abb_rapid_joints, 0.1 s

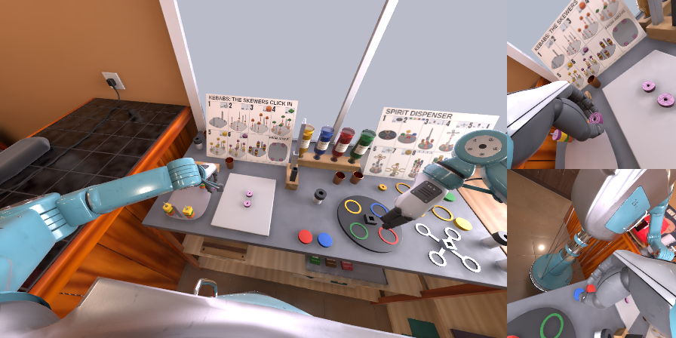R joints 42 59 -35 100 106 -105 -90, 347 -313 203, 0 0 -100, -59 81 0, 10, tips 15 29 124, 16 65 125, 6 44 74. L joints 42 49 -62 117 22 -77 69, 455 217 105, 0 0 -100, -100 -10 0, 21, tips 15 -28 124, 21 -64 125, 4 -64 125. Torso joints 428. Base. Head 9 49. Camera 111 12 622, 65 10 -75, 15 -99 0
T_ROB_R: MoveAbsJ [42.1,58.8,-35.1,100.2,105.7,-104.9,-90.0], vmax, fine, tool0;
T_ROB_R: g_MoveTo 10.2;
T_ROB_R: Set_thumb [15.3,28.9,124.4];
T_ROB_R: Set_index [15.5,64.6,125.5];
T_ROB_R: Set_middle [6.1,43.7,74.5];
T_ROB_L: MoveAbsJ [42.0,48.5,-62.4,116.7,21.7,-76.8,68.7], vmax, fine, tool0;
T_ROB_L: g_MoveTo 21.0;
T_ROB_L: Set_thumb [14.9,-28.1,124.4];
T_ROB_L: Set_index [21.2,-64.3,125.2];
T_ROB_L: Set_middle [4.4,-63.8,125.2];
Set_torso [427.8];
Set_base [0.0,0.0,0.0];
Set_head [8.5,48.7];

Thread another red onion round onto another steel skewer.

T_ROB_R: MoveAbsJ [42.1,58.8,-35.1,100.2,105.6,-104.9,-90.0], vmax, fine, tool0;
T_ROB_R: g_MoveTo 10.4;
T_ROB_R: Set_thumb [14.5,29.0,124.8];
T_ROB_R: Set_index [14.9,64.9,125.9];
T_ROB_R: Set_middle [6.0,43.6,73.9];
T_ROB_L: MoveAbsJ [38.4,59.7,-59.5,123.4,25.1,-72.6,68.6], vmax, fine, tool0;
T_ROB_L: g_MoveTo 6.0;
T_ROB_L: Set_thumb [16.0,-41.5,121.1];
T_ROB_L: Set_index [20.7,-56.3,123.0];
T_ROB_L: Set_middle [4.2,-59.3,123.3];
Set_head [8.6,48.7];
